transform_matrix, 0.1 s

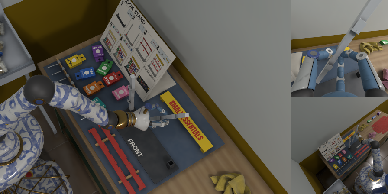R 670 -271 229, 89 -32 -33, -44 -81 -39, 9, tips 0 -17 144, 5 8 141, -6 8 141. Base. Camera 158 -778 1674, 30 38 -87, 84 -54 5
matrix: 0.144 -0.436 0.888 0.670 -0.488 -0.812 -0.320 -0.271 0.861 -0.388 -0.330 0.229; gripper: 0.009; thumb: 0.000 -0.017 0.144; index: 0.005 0.008 0.141; middle: -0.006 0.008 0.141
base: 0.000 0.000 0.000

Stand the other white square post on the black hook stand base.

matrix: 0.140 -0.408 0.902 0.669 -0.462 -0.833 -0.304 -0.278 0.876 -0.374 -0.305 0.232; gripper: 0.022; thumb: 0.000 0.012 0.125; index: -0.020 -0.012 0.117; middle: 0.019 -0.011 0.117
